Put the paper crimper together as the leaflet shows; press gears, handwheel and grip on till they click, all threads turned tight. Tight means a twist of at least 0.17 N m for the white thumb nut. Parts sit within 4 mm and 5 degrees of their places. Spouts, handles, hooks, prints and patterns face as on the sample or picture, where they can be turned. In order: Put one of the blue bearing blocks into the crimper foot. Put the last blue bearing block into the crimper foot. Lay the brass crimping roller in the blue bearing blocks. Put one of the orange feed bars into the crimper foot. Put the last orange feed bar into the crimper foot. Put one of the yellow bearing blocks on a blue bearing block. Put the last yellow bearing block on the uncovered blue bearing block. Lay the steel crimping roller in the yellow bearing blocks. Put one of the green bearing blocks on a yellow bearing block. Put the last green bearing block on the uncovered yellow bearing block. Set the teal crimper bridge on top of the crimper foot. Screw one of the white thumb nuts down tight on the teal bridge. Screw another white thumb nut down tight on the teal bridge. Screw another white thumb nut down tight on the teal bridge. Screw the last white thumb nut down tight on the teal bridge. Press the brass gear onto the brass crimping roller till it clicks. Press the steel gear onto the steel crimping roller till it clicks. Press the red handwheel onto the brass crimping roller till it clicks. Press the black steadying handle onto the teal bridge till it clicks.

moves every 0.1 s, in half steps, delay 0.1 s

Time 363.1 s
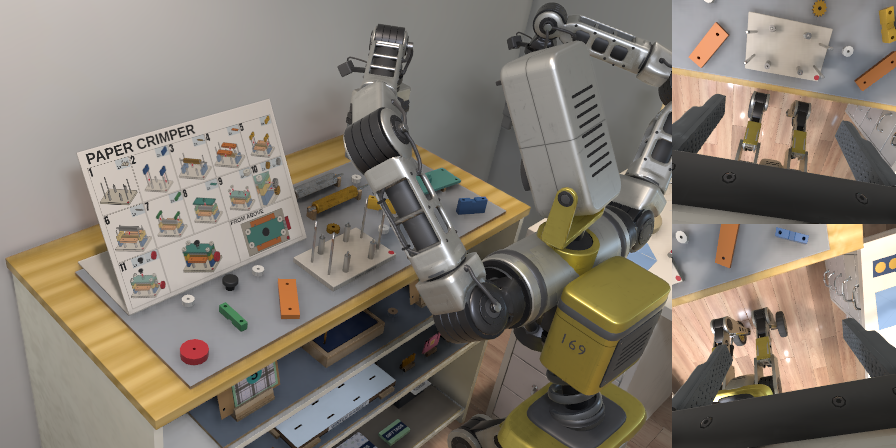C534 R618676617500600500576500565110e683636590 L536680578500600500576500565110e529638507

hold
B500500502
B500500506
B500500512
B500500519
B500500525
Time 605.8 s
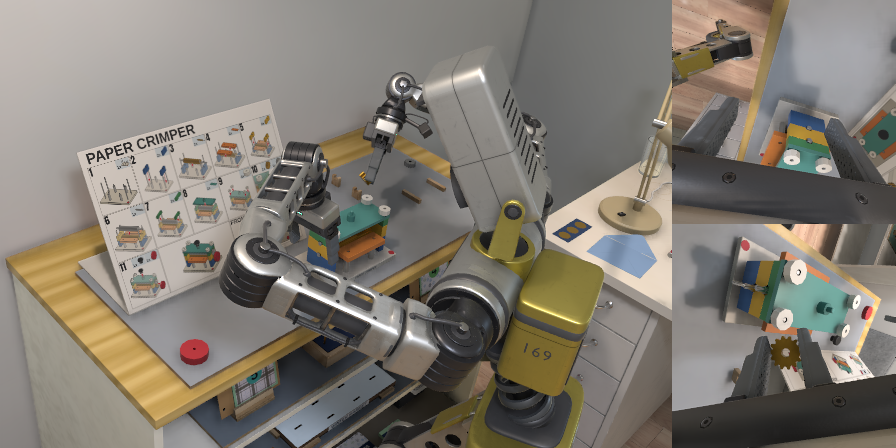C534 R541716608473576441495437422027e624688623 L513717547519597517426503567086e487670467

R515502500505482530500 L537502594512506492500e520508571
R515504500505484530500 L534502595512506492500e524514573
R517508501506484531500 L535504593512504492500
R517516501506484531500 L530508582511504494500
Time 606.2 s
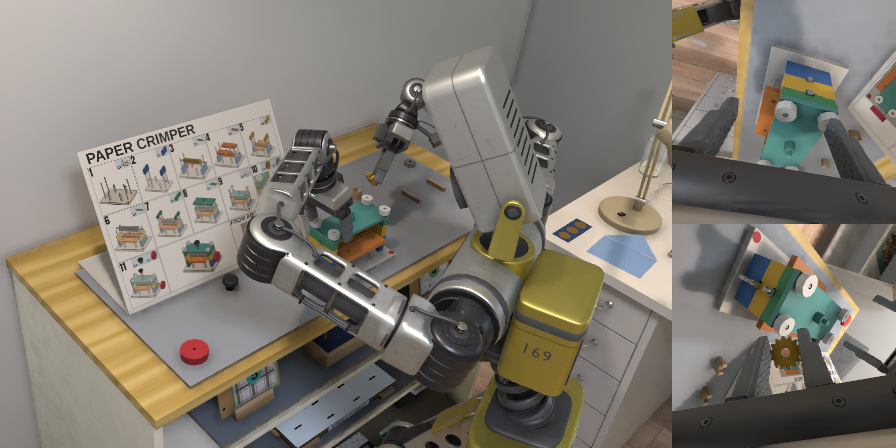C534 R545718608462570440522444420027e633689620 L522718570527593525429502570086e493672484

R517522501506484531500 L525510569509504495500
R517528501508484532500 L516514544506502496500
R517532501510484533500 L508512523
R516532498510484533500 L501506507503500499500
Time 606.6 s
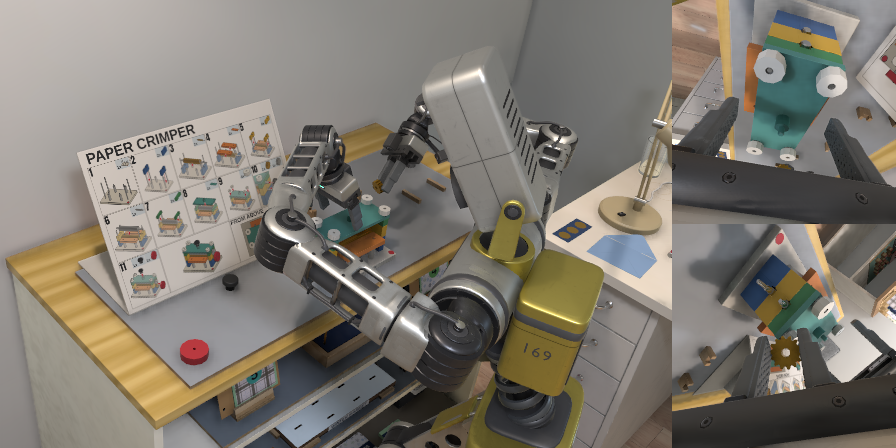C534 R548723608454565439541455421027e641689617 L525720578529591528430501571086e497676492

R517532501512486533500
R517532501513486531500 L500500500
R517532501513486531500 L500500500
R517534501513488531500
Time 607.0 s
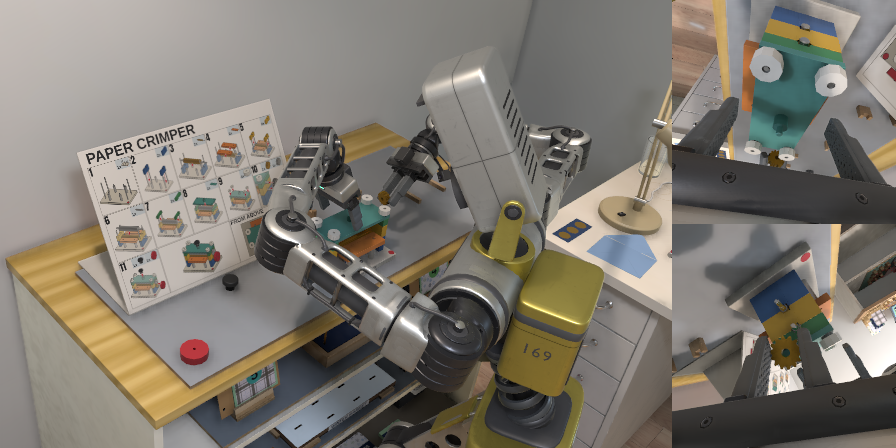C534 R551730608446558439558474423027e647689613 L525721579530591528430501571086e497676492

R517538501513488531500
R516542503514490530500
R514544502513492525500
R511534500510494517500
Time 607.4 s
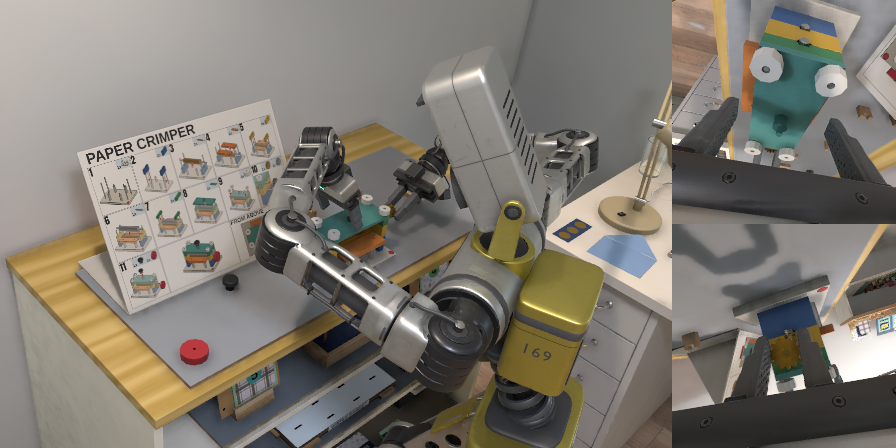C534 R555739608438551440567495426027e651689611 L525721579530591528430501571086e497676492

R506522500506496511500
R502512501
hold
hold
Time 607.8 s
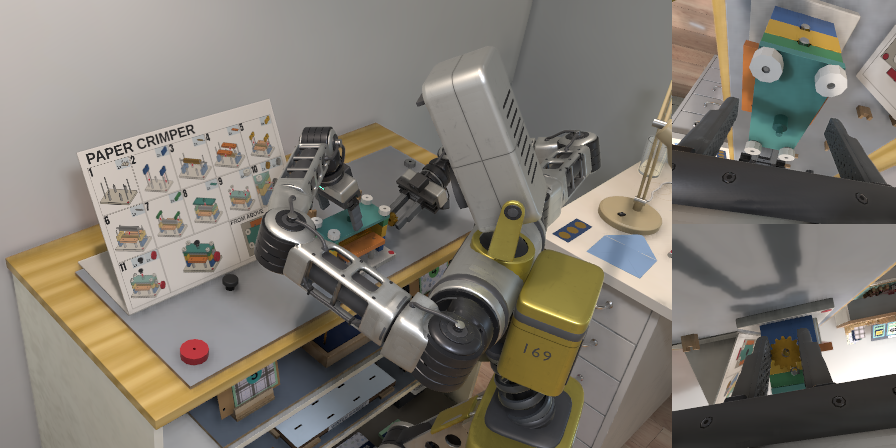C534 R556742608437549441569501427027e651689611 L525721579530591528430501571086e497676492

hold
R493500495500498500500 L500510500
R486498487 L500520500
R482498486 L498528499500502500500
R484500487 L498532499
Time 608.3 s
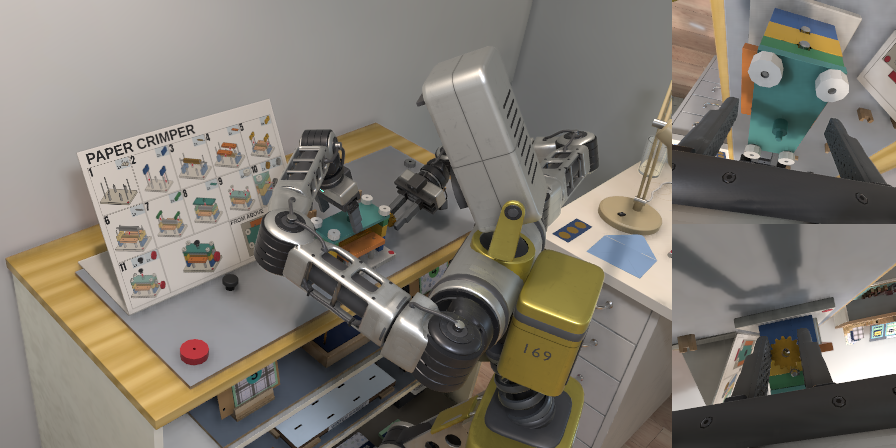C534 R553742606437549440569501428027e649689612 L525724579530591528431501572086e496678492

R484500487 L498530499
R485500485 L498524499501500503460
R488498486 L498512499502500501460
R492498492 L500504500500500500460
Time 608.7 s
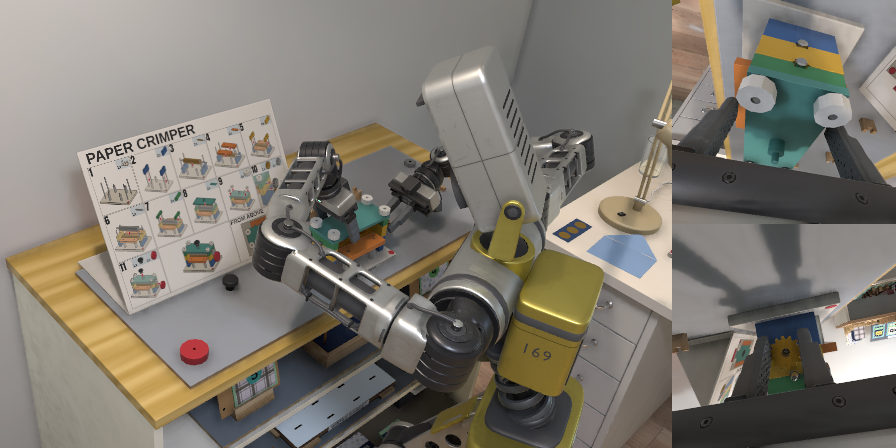C534 R550742604437549440569501428027e648689613 L524729579529591529431499572071e496680492

R495500496 L501502498498502499490
L501502498498502499490
R500500500 L501502498498502499490
hold
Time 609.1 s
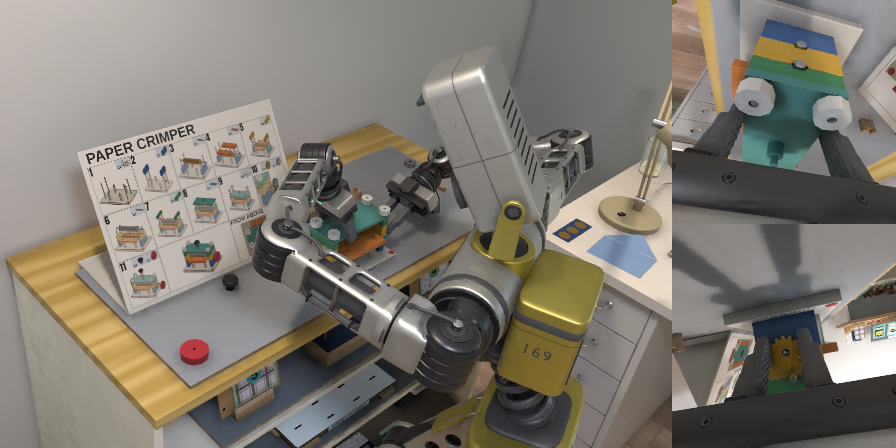C534 R549742603437549440569501428027e648689613 L524729579529591529431499572071e496680492

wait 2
R498500499
R495500496
R492500492
R492500492
R492500492
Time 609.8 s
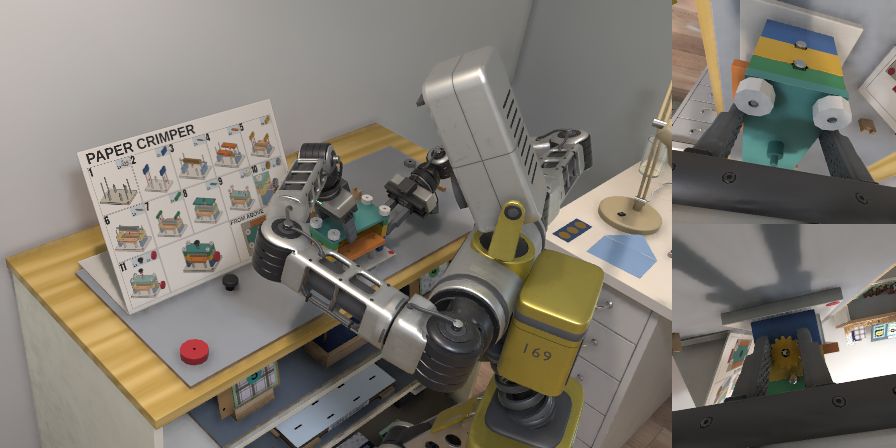C534 R548742601437549440569501428027e647690613 L524729579529591529431499572071e496680492

R492500492
R492500492
R492500492
R493498495
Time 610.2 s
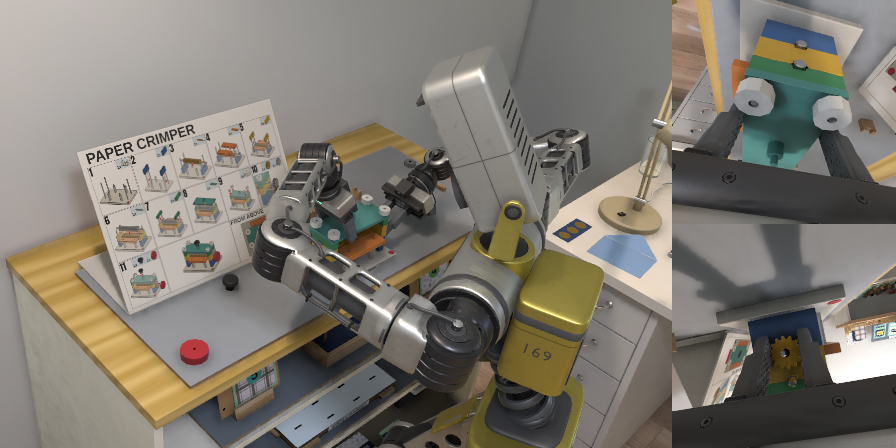C534 R547742600437550440569501428027e646690614 L524729579529591529431499572071e496680492

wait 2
R492498492 L504502502
R489498491 L505502504
R488498488 L508502506
R487500486 L510502508
R485500485
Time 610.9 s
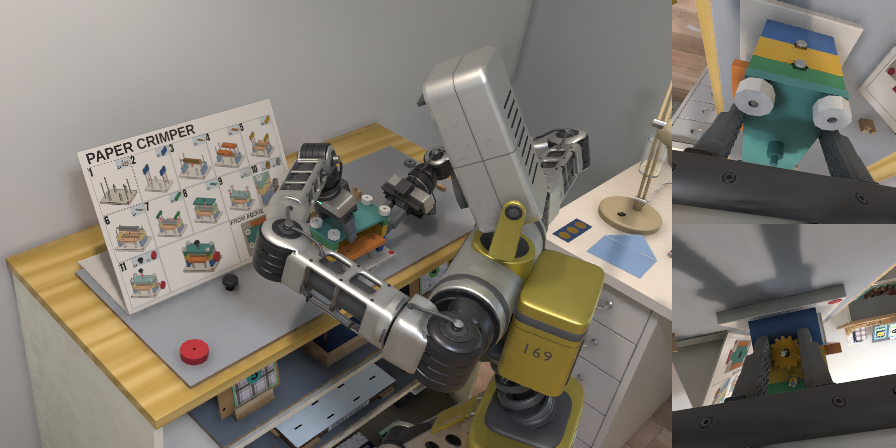C534 R547742600437550441569501428027e646690614 L524729579529591529431499572071e496680492

hold
hold
R484500482 L513502510
R480500481 L516502513
R479498478 L519502517
R476498475 L521502517
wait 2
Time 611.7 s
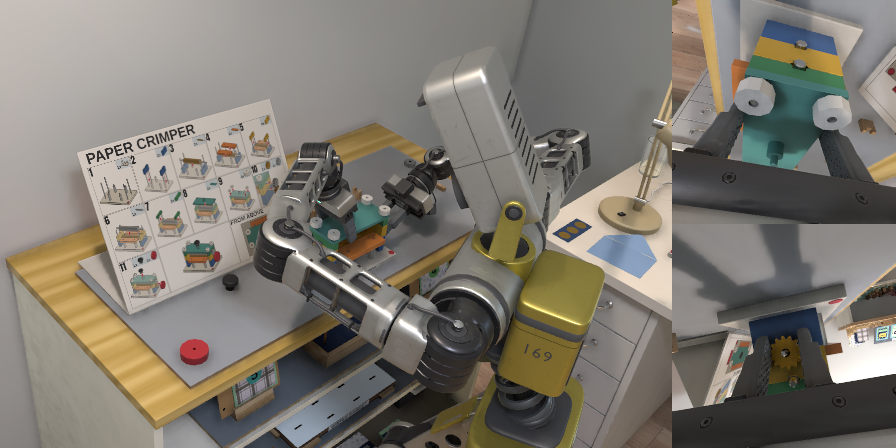C534 R547742600437551441569501427027e646690614 L524729579529592528431500572071e496680492

R488498488 L511500509
R497498497497498503512 L504500502
R498500499 L500500500
R500500500
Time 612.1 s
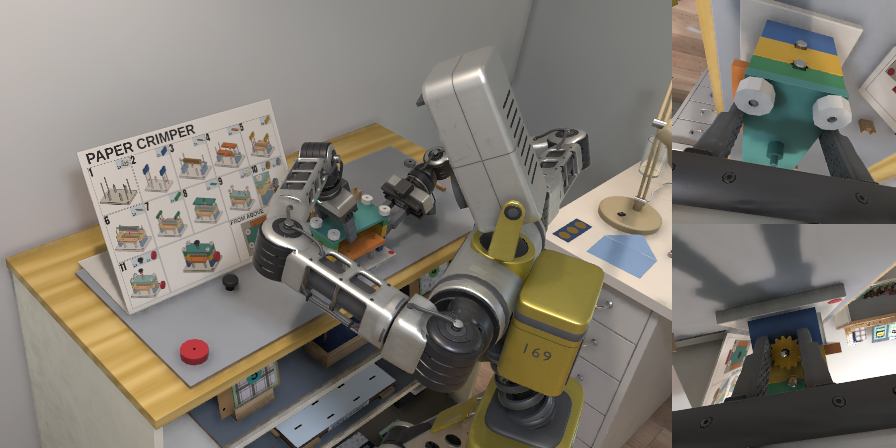C534 R546742600437549440569501428039e646690614 L524729579529592528431500572071e496680492

hold
hold
hold
R506498507
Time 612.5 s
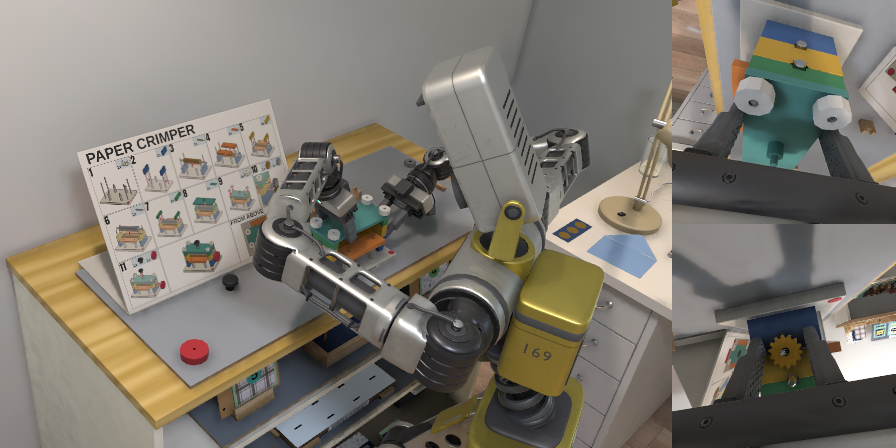C534 R546742600437549440569501428039e646690614 L524729579529592528431500572071e496680492

R511492511
R516482518
R519472521502500501500e520502489
R518468529508500497500e517502490
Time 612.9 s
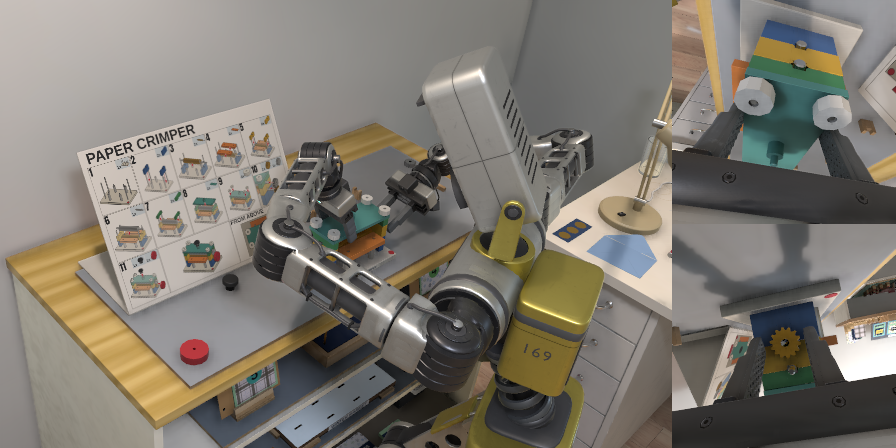C534 R550738604437549440569501428039e649689612 L524729579529592528431500572071e496680492

R515472537512500492508e509500495
R515486552521498487500e499498502
R518500566529498482500
R517506572530498480500
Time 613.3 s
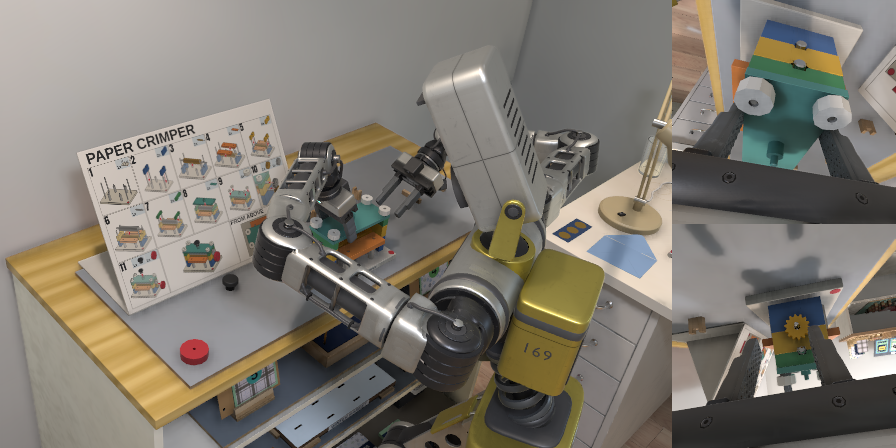C534 R554735615442564449570506429047e649689612 L524729579529592528431500572071e496680492

R518508575530498480500
R520506576533498479500
R522506577533498479500
R520506576531498478500
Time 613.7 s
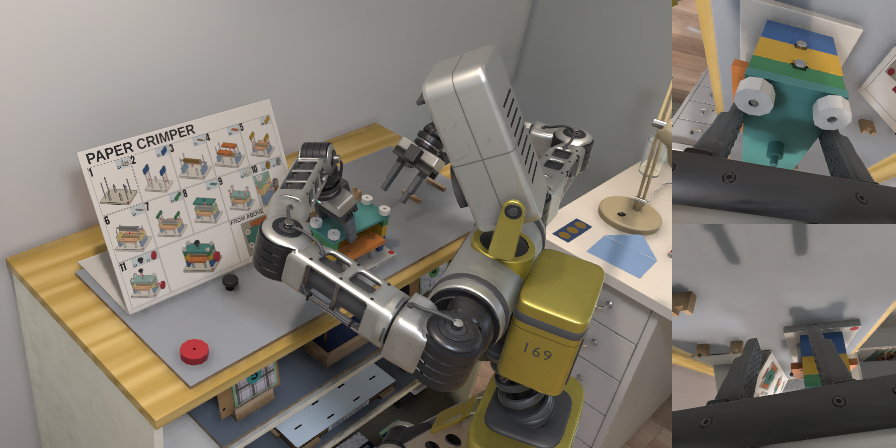C534 R559736633456584467573512433047e646689614 L524729579529592528431500572071e496680492

R520504576531498478500
R520504576531496478500
R522504577529496478500
R522504577530496476500
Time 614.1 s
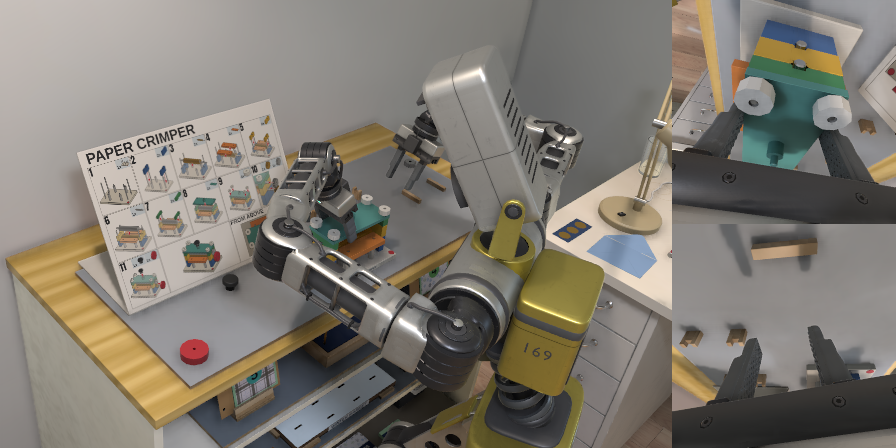C534 R563737650472595487577514437047e640689617 L524729579529592528431500572071e496680492

R522502577530496476500
R522502577530496476500
R522502577530496476500
R522500577528494475500
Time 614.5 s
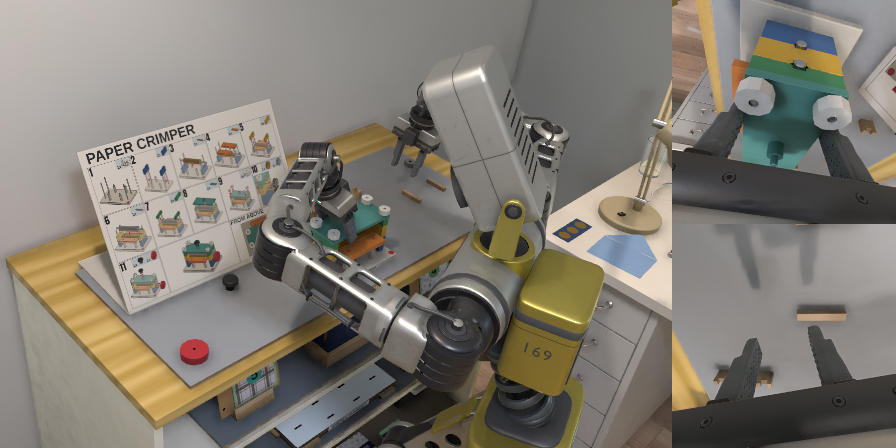C534 R568737667490599508581512443047e633690620 L524729579529592528431500572071e496680492

R522500577528496475500
R522498577528496475500
R522498577527496472500
R522498577527496472500
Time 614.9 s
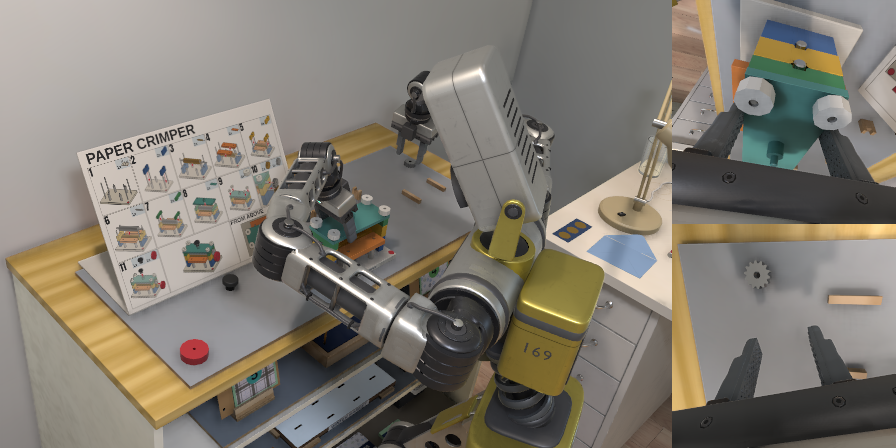C534 R573737682507597525584507447047e625691623 L524729579529592528431500572071e496680492

R521498574526494474500e465496507 Le500504500
R520502567523496477500
R514506554519498480500
R509512534512498488500
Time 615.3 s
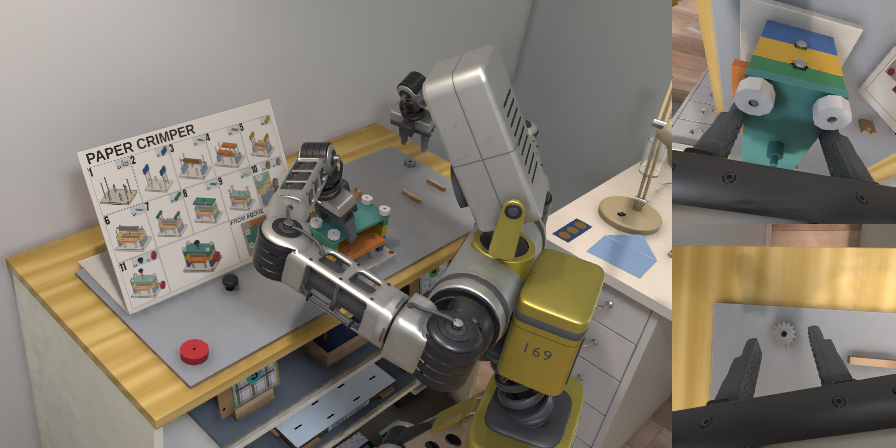C534 R577737696523589540586501450047e617690624 L524729579529592528431500572071e496680492

R504514517507498494500
hold
hold
hold
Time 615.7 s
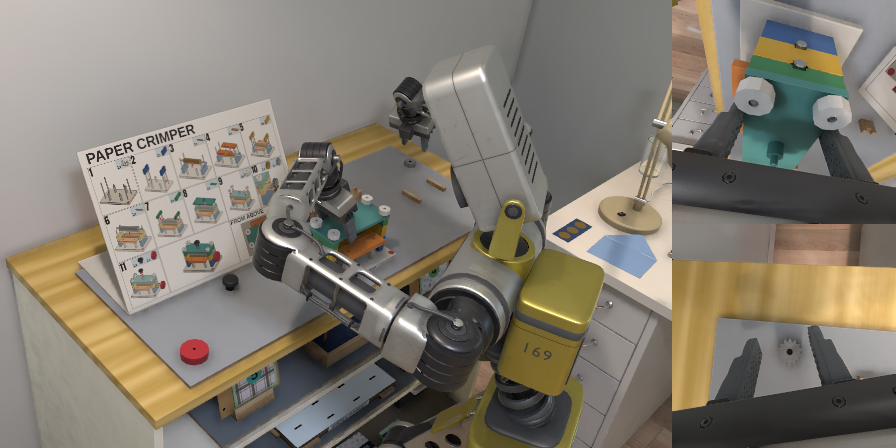C534 R578739698525587543587500450047e616691624 L524729579529592528431500572071e496680492

hold
R498512499
R499522497
R499532497
R499538497
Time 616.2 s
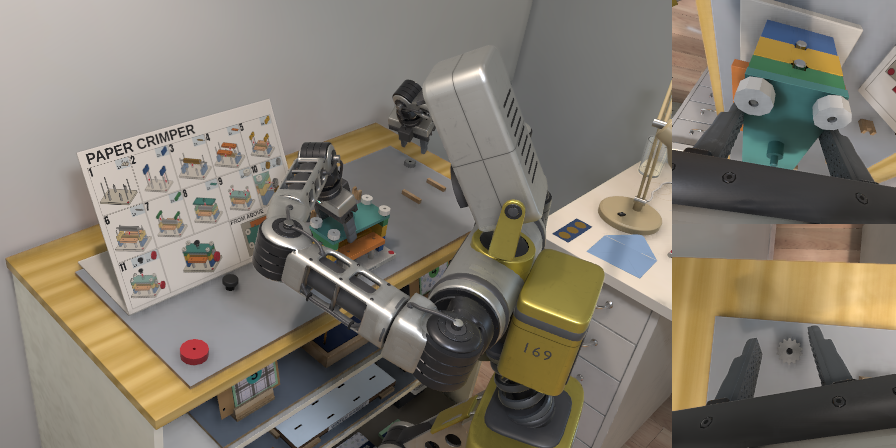C534 R577742698525587543587500450047e616692624 L524729579529592528431500572071e496680492

R498538499
R500532500
R500524500
R500516500
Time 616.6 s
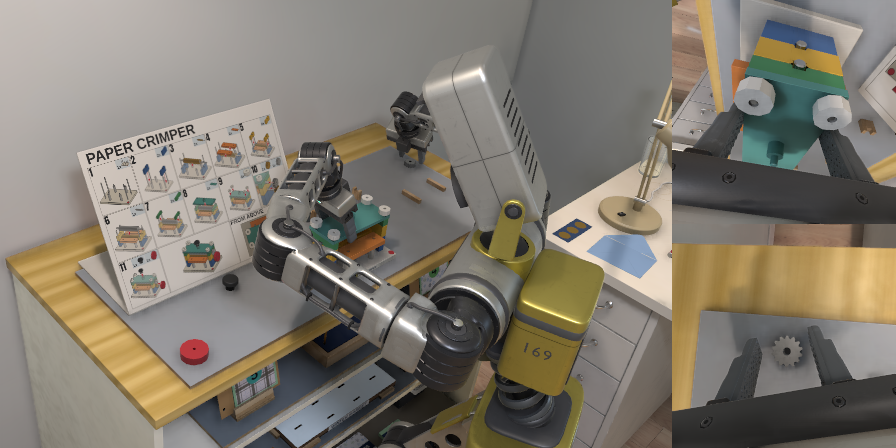C534 R577750698525587543587500450047e615694624 L524729579529592528431500572071e496680492

R500508500
hold
hold
R500500500500500500460
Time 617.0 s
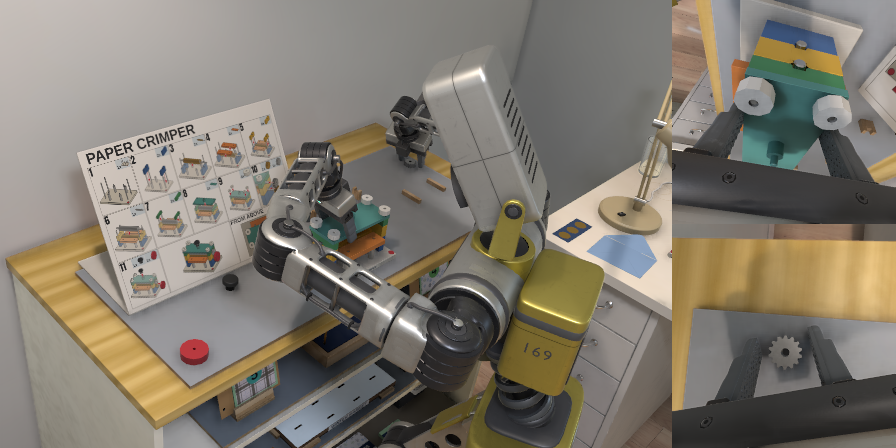C534 R577751698525587543587500450047e615694624 L524729579529592528431500572071e496680492

R500500500500500500460
R500500500500500500460
R500500500500500500490
R500500500500500500490
R500500500500500500490
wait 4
R498490499
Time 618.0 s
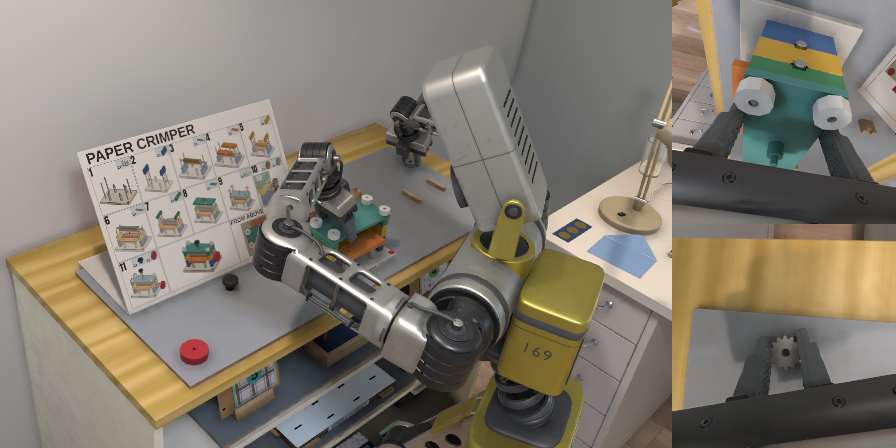C534 R577751698525587543587500450025e615694624 L524729579529592528431500572071e496680492

R499480497499500502500
R495472485495500507500
R492470468489502511500
R484478450481502518500
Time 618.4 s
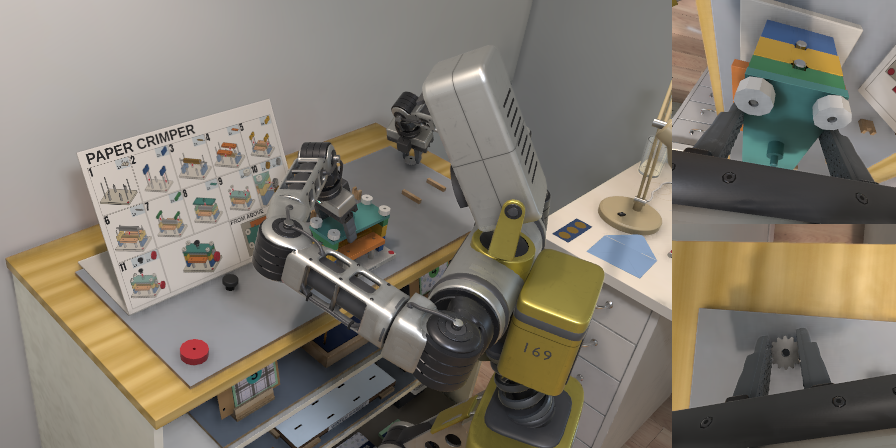C534 R577747695522589541587502450025e618692624 L524729579529592528431500572071e496680492

R482488436477504523500
R480494429476504527500
R479496426474504526500
R477496425474504526500
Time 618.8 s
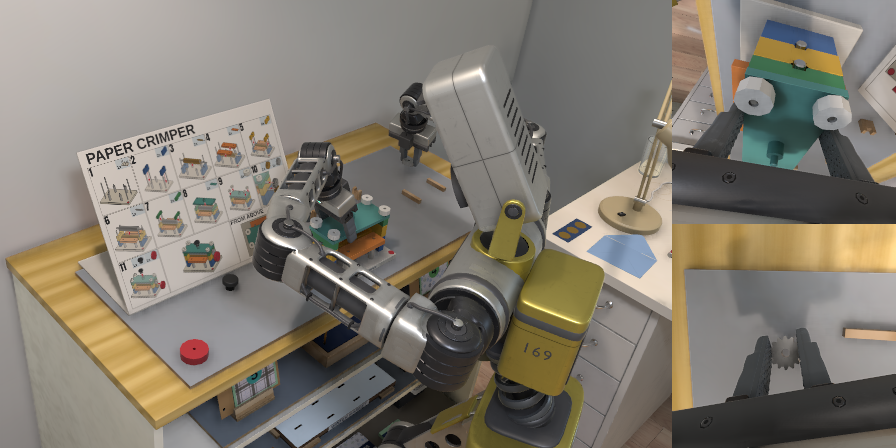C534 R573744681507596526585508447025e627691622 L524729579529592528431500572071e496680492

R478494423472504525500
R480494424471506527500
R477494425469506526500
R477492425470504524500
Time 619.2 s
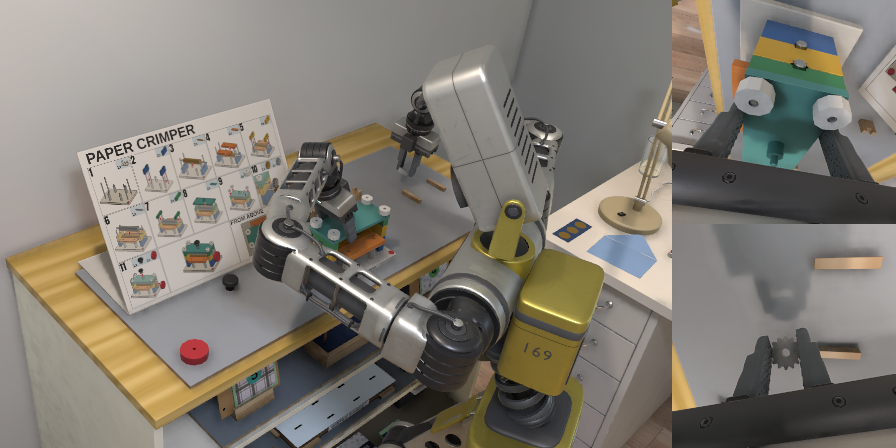C534 R568743665488599506580513442025e634690620 L524729579529592528431500572071e496680492

R477490425470504524500
R480492424471504522500
R480492424471504522500
R479490426471504522500
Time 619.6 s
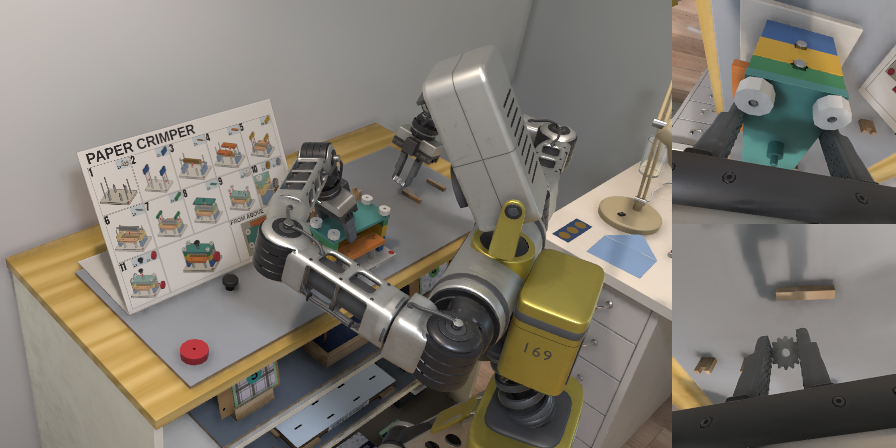C534 R563740646469593483576514436025e641689617 L524729579529592528431500572071e496680492

R481488427469504522500e528500486
R481488427469504522500e527502488
R481488427469504522500e524502489
R479486426467502521500e521500487
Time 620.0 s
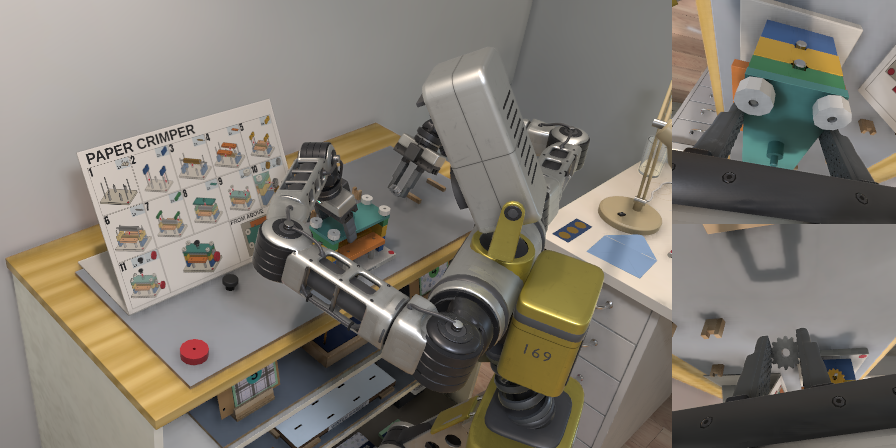C534 R559738630453581464572511431025e647689614 L524729579529592528431500572071e496680492

R481486427467502521500
R483486428468502519500
R482486429470502520500
R484492435473500517500
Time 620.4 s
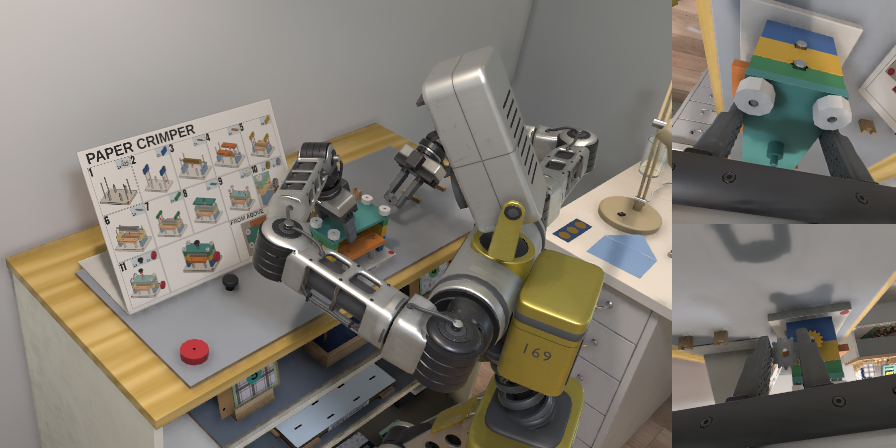C534 R554735614442562448569504428025e650688611 L524729579529592528431500572071e496680492

R488496447477500514500
R491500466483500510500
R496504483491500505500
R499504493
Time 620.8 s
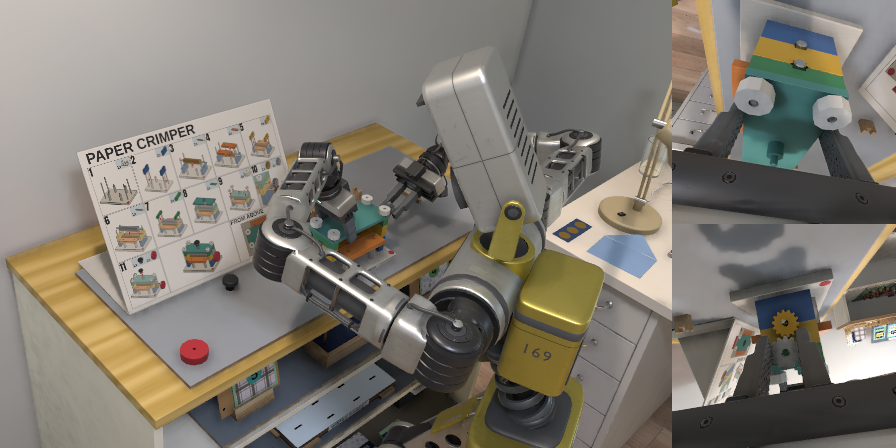C534 R552734606437550441569501427025e651688611 L524729579529592528431500572071e496680492

R501502498
hold
hold
R493500495
R488502488
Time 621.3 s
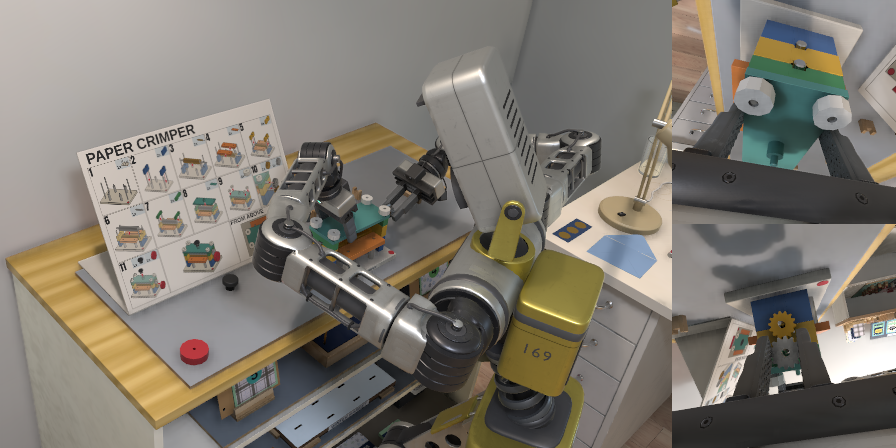C534 R552735605437550440569500428025e651688611 L524729579529592528431500572071e496680492

R486502487
R489500491499500502500
hold
hold
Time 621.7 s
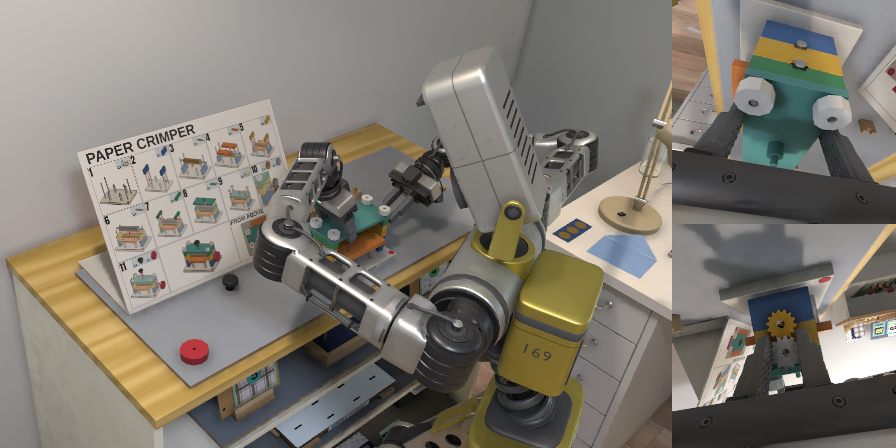C534 R550735603437550440569501428025e650689612 L524729579529592528431500572071e496680492

hold
R498500499
R495500496
R492500492
R492500492
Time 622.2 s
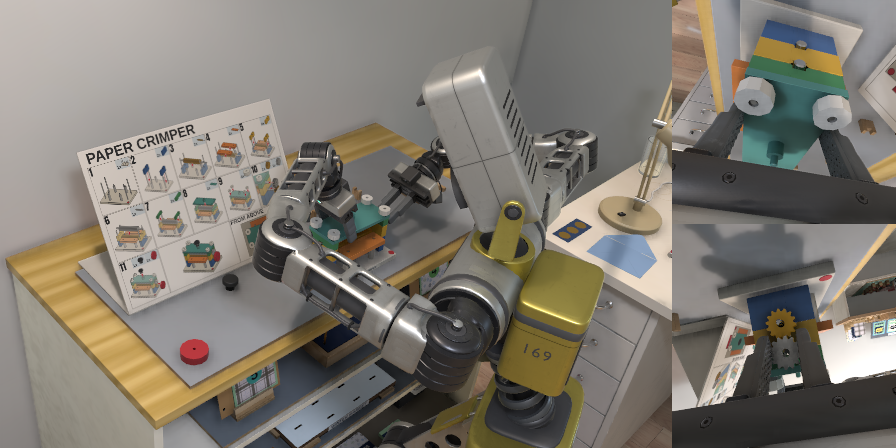C534 R549735602437549440569501428025e649689612 L524729579529592528431500572071e496680492

R492500492
R492500492498500499500
R492500494
R492498494
